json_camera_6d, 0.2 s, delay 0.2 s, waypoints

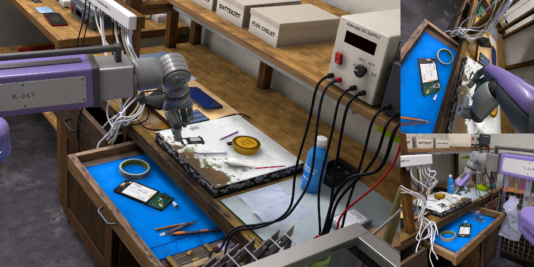R -59 13 1486, 17 93 32, -16 -30 94, 9, tips 17 28 104, 17 68 106, 6 36 87, -8 32 78, -18 33 70. Camera 934, 10 -87 -48
{"arm": {"position": [-0.059, 0.013, 1.486], "rotation": [-0.973, 0.209, -0.095, -0.156, -0.300, 0.941], "gripper": 0.009, "thumb": [0.017, 0.028, 0.104], "index": [0.017, 0.068, 0.106], "middle": [0.006, 0.036, 0.087], "ring": [-0.008, 0.032, 0.078], "little": [-0.018, 0.033, 0.070]}}

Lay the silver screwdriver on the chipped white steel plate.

{"done": true}
